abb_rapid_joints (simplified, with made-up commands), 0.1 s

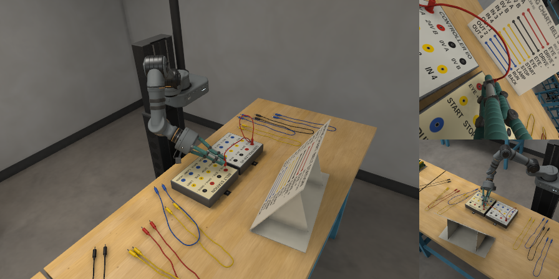R joints 61 -6 51 109 -68 -68 -48, 591 -339 92, 83 30 -48, 45 16 88, 13. Torso joints 767. Base. Camera 1135 -1095 832, -52 65 -56, 80 59 -5
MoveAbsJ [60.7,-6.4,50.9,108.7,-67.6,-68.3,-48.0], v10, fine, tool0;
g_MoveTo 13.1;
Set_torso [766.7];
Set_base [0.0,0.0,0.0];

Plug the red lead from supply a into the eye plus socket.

MoveAbsJ [60.1,-6.6,50.1,109.1,-68.5,-65.4,-48.9], v40, fine, tool0;
g_MoveTo 0.1;
Set_base [0.0,-0.1,0.0];
